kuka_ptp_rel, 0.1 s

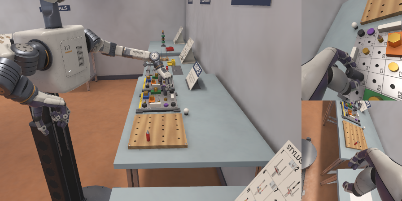R joints 62 113 -65 125 133 -67 -71, 294 -381 255, 0 1 -100, 26 97 1, 39, tips 15 20 124, 24 74 126, 6 74 125, -10 40 66, -22 39 59. L joints -38 68 28 92 104 -52 -55, 399 532 58, 3 -2 -100, -83 55 -3, 33, tips 15 -23 124, 24 -71 125, 6 -71 125, -10 -40 66, -21 -39 59. Torso joints 791. Base. Camera 792 -872 589, -31 87 -39, 95 31 -5

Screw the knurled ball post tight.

R: PTP_REL {A1 0.02, A2 0.08, A3 -0.03, A4 0.11, A5 0.00, A6 0.06, A7 -0.01}
L: PTP_REL {A1 -0.27, A2 -2.60, A3 1.08, A4 3.50, A5 -10.34, A6 1.39, A7 13.78}
